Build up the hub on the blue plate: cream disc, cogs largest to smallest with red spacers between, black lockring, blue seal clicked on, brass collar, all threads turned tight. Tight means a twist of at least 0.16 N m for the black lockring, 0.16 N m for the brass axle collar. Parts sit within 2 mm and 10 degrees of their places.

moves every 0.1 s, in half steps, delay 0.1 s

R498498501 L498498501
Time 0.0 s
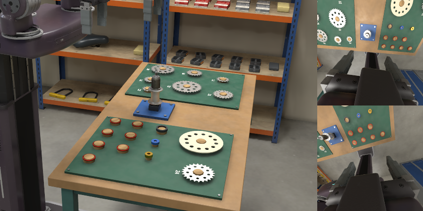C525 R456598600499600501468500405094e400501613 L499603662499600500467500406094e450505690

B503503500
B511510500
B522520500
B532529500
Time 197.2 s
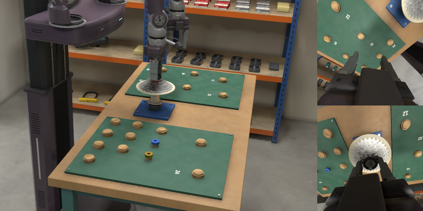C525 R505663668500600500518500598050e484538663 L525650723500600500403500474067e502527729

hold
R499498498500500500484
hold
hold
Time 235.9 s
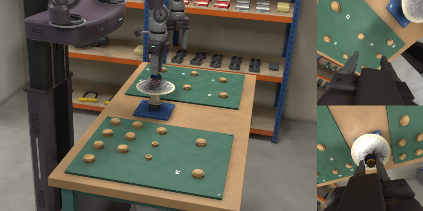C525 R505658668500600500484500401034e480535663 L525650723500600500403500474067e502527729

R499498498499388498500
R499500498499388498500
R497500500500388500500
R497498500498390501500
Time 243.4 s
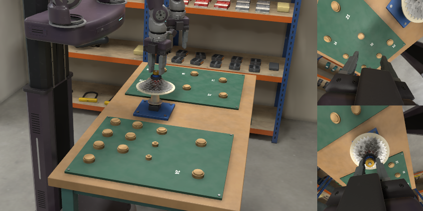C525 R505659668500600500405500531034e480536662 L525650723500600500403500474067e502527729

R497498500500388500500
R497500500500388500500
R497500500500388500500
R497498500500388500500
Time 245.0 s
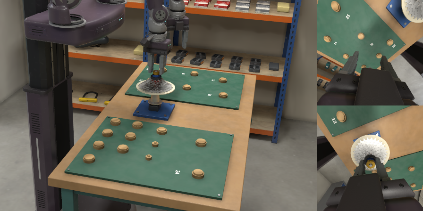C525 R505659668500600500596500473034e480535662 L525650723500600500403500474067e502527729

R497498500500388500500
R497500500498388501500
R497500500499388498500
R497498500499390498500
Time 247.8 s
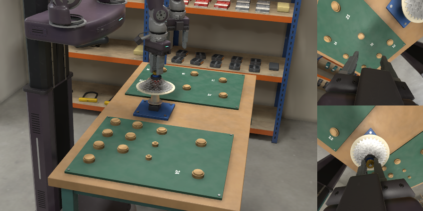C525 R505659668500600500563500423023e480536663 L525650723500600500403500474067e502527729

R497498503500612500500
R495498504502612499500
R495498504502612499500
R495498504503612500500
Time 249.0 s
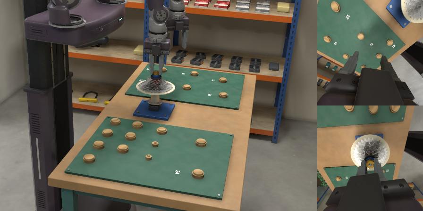C525 R505659667499600499402499522023e480536662 L525650723500600500403500474067e502527729

R501498507503612497500
R501498507502610499500
R501498507502578499500
R502498506502534499500
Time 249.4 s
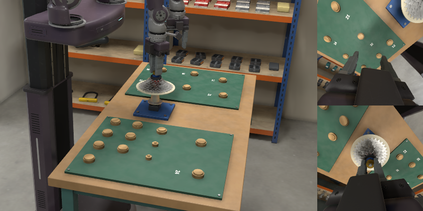C525 R505659667499600500447500585023e480536662 L524650723500600500403500474067e502527729

hold
hold
R498498501500500500500
hold
hold
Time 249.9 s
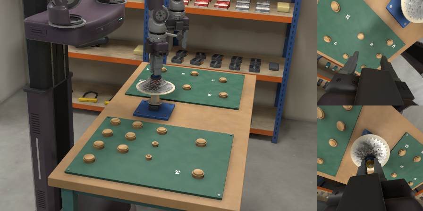C525 R505659668499600500454500589023e480536662 L525650723500600500403500474067e502527729

hold
hold
R497498500500500500500
hold
hold
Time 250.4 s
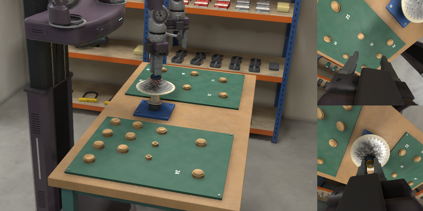C525 R505659668499600500455500589023e480536662 L525650723500600500403500474067e502527729

hold
R497498500500500500511
hold
hold
hold
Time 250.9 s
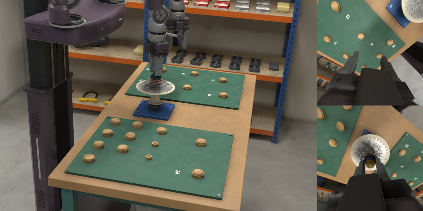C525 R504659668499600500455500589034e480536662 L525650723500600500403500474067e502527729

R498500501502482499500
R501500504502440499500
R501498504502408499500
R500498503499394498500
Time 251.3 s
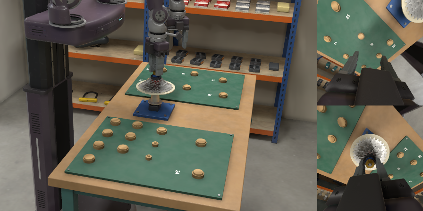C525 R505659668499600500439499579034e480536662 L525650723500600500403500474067e502527729

R499498498499394498500
R497498500500394500500
R497498500500394500500
R497500500500394500500
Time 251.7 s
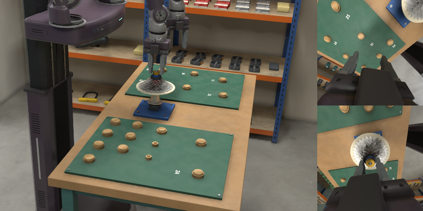C525 R505659668500600500401500513034e480536662 L525650723500600500403500474067e502527729

R499498498500394500500
R499498498498394501500
R497498500498392501500
R497500500500392500500
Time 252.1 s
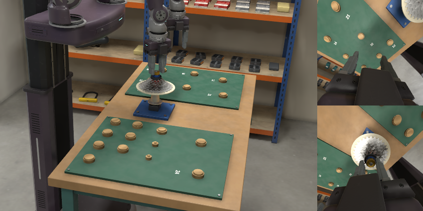C525 R505659668499600500427499431034e480536663 L525650723500600500403500474067e502527729

R497498500500394500500
R497498500500394500500
R497498500500394500500
R499500498499392498500
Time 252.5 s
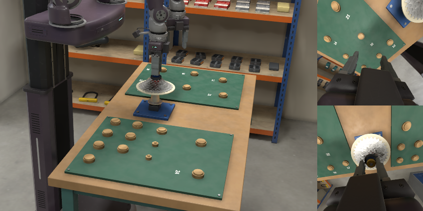C525 R505659668499600500487500401034e480536663 L525650723500600500403500474067e502527729

R499498498499392498500
R497498500500394500500
R497498500500394500500
R499498498500394500500
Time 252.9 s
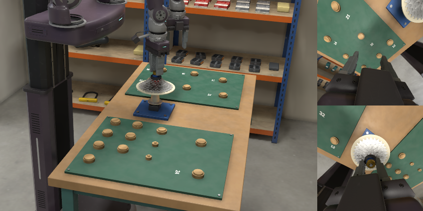C525 R505659668500600500561500421034e480536663 L525650723500600500403500474067e502527729

R499498498499394498500
R497498500499394498500
R497498500500394500500
R497498500500394500500
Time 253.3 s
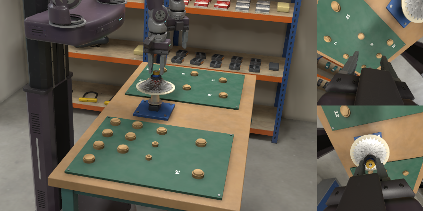C525 R505659668500600500600500498034e480535662 L525650723500600500403500474067e502527729

R497500500499394498500
R497500500499392498500
R499498498500408500500
R499498498500450500500
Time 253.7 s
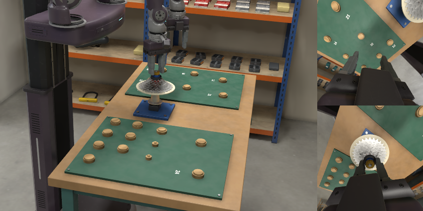C525 R505659668500600500579500562034e480536662 L525650723500600500403500474067e502527729

hold
hold
R498498501500500500480
hold
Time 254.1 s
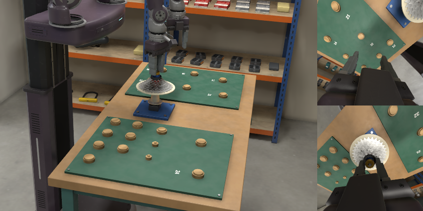C525 R505659668500600500563500577034e480536662 L525650723500600500403500474067e502527729

hold
hold
R501498502499518498500
R501498502500560497500
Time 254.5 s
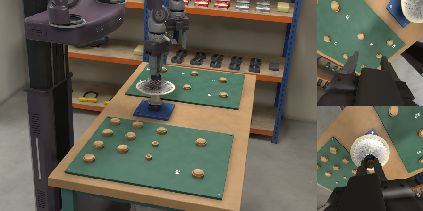C525 R505659668499600500563500578025e480536662 L525650723500600500403500474067e502527729

R501498502502594499500
R501498502502610499500
R500498500502612499500
R500498500502612499500
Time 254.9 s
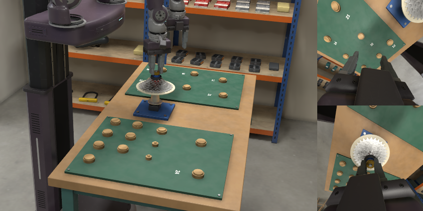C525 R505659668500600500595500530025e480536663 L525650723500600500403500474067e502527729

R500498500500612500500
R500498500500612500500
R497498500502612499500
R497498500502612499500
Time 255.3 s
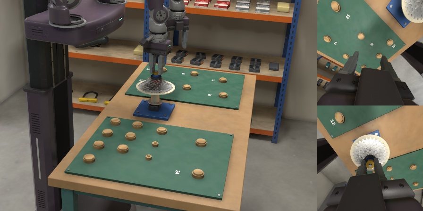C525 R505659668500600500581500442025e480536662 L525650723500600500403500474067e502527729

R496498501500612500500
R496498501500612500500
R496498501500610500500
R495498504501610502500
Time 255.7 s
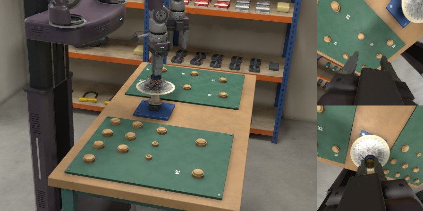C525 R505659668500600500522500403025e480536663 L525650723500600500403500474067e502527729

R495498504503612500500
R495498504502612499500
R495498504500602500500
R497498505501582502500
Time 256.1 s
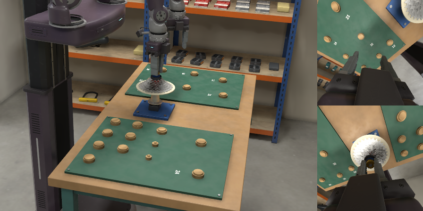C525 R505659667500600499437499423025e480536662 L525650723500600500403500474067e502527729

R497498505503564500500
R497498505502556499500
R498498507502556499500
R498498507502556499500
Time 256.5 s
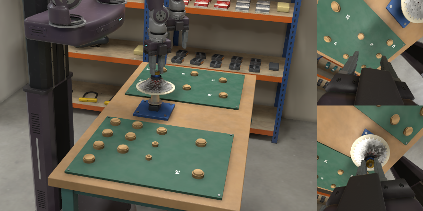C525 R505659667500600499408500461025e480536662 L525650723500600500403500474067e502527729

R498498504502554499500
R500498503500554500500
R500498503500554500500
R500498503502554499500
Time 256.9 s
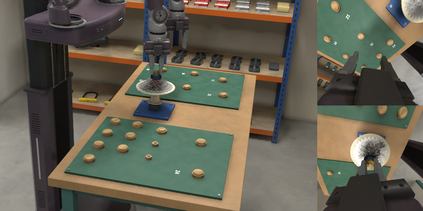C525 R505659668500600499400500496023e480536663 L525650723500600500403500474067e502527729

R500498503502556499500
R500498503502556499500
R500498503502554499500
R498498504502554499500
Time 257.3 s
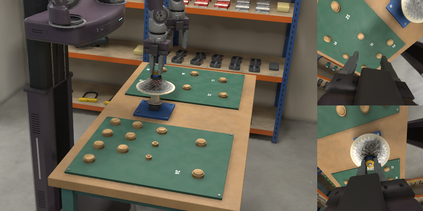C525 R505659668500600500407500536023e480536662 L525650723500600500403500474067e502527729

R497498503502550499500
R498498501500496500500
hold
hold
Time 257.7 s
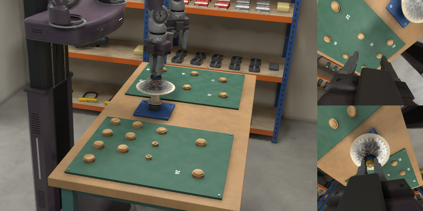C525 R505659668500600500417500556023e480536662 L525650723500600500403500474067e502527729

hold
hold
R497498500500520500500
R497498500500540500500
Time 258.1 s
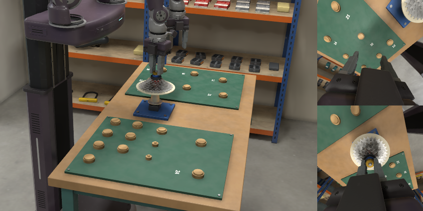C525 R505659668500600500417500556023e480536662 L525650723500600500403500474067e502527729

R497498500500534500500
hold
hold
hold
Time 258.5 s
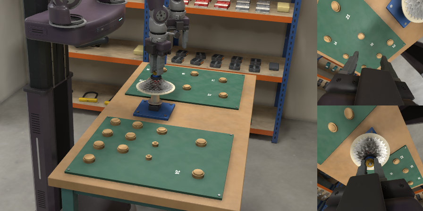C525 R505659668500600500426500567024e480536662 L525650723500600500403500474067e502527729

hold
R497498500500502500514
hold
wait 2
R497488500
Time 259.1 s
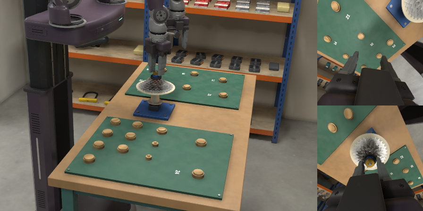C525 R505659668499600500426500568038e480536662 L525650723500600500403500474067e502527729

R497470500
R494446492500500500540
R492420481500500500540
R486406467500500500540
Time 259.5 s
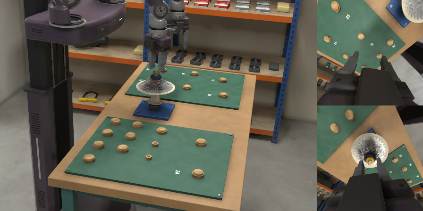C525 R505653668500600500427500568049e477531661 L525650723500600500403500474067e502527729

R480404454500500500517
R478412451
R481424456
R488442466
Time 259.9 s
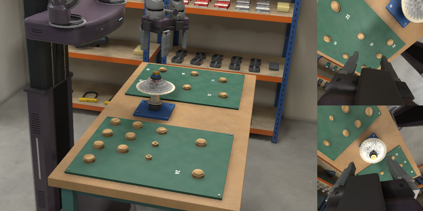C525 R502633659500600500427500568094e463517655 L525650723500600500403500474067e502527729

R491464479
R493480488
R495488494
R497494497
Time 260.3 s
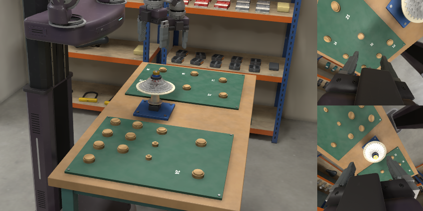C525 R500625654500600500427500568094e456513652 L525650723500600500403500474067e502527729

hold
hold
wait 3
R496498498
hold
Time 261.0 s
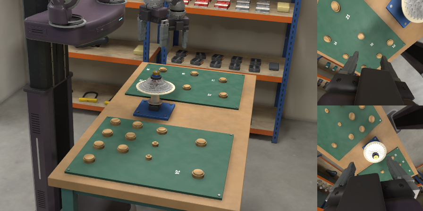C525 R500624654500600500427500568094e456512652 L525650723500600500403500474067e502527729

hold
hold
hold
hold
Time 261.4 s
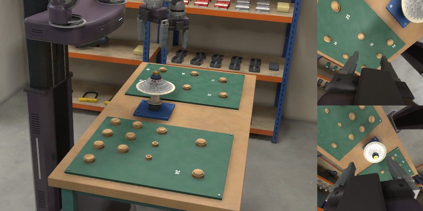C525 R500624654500600500427500568094e455512652 L525650723500600500403500474067e502527729

hold
hold
hold
hold
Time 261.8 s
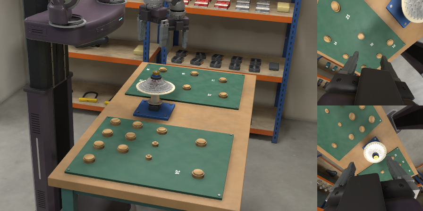C525 R500624654500600500427500568094e455512652 L525650723500600500403500474067e502527729

done
